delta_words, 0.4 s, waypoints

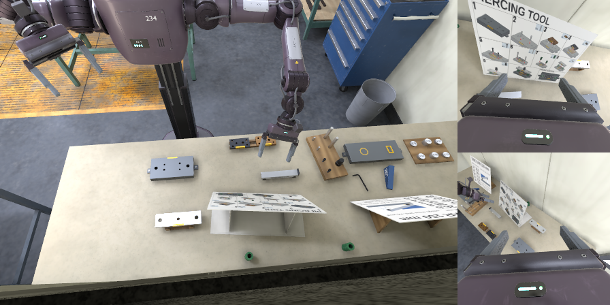R -387 444 453, 54 65 -52, -65 -7 -76, 110. L 193 794 414, -22 74 -63, -97 -26 4, 110. Base. Camera 1922, 1 88 48, 100 -2 0

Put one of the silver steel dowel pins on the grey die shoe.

R right 1 L right 115 down 118 away 70 tipaway 6 ccw 34 tipright 6 B500500500
